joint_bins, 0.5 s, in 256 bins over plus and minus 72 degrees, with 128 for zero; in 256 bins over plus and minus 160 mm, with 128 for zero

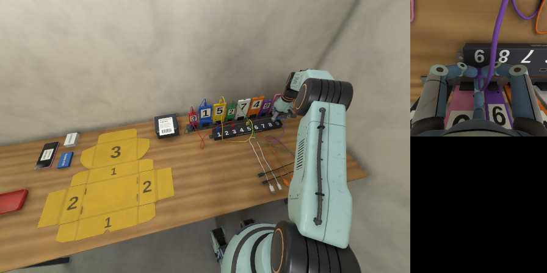R joints 32 60 55 5 58 -95, 538 -358 825, 0 0 -100, 50 86 0, 9, tips 0 -11 131, 11 7 132, -11 6 131. Torso joints 270. Base. Camera 40 195 1509, 56 -14 -81, -24 -97 0

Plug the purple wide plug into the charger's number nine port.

128 127 130 128 127 128 0 128 112 140 148 140 149 109 139 148 128 128 128 128
